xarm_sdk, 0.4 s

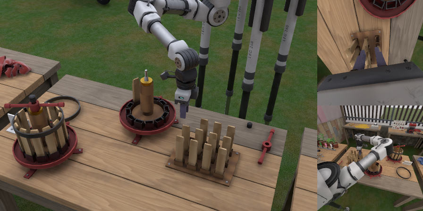R 648 283 199, -1 0 -100, -83 -56 1, 28. Base. Camera 1329 1016 1016, -48 -62 -62, -79 61 -1
arm.set_servo_cartesian([647.7, 282.8, 198.6, 179.7, 0.2, -55.7])
arm.set_gripper_position(215)
base.move(0.0, 0.0, 0.0)

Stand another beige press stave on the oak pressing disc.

arm.set_servo_cartesian([660.9, 310.4, 155.9, 179.8, 0.2, -61.0])
base.move(0.1, 0.1, 0.0)
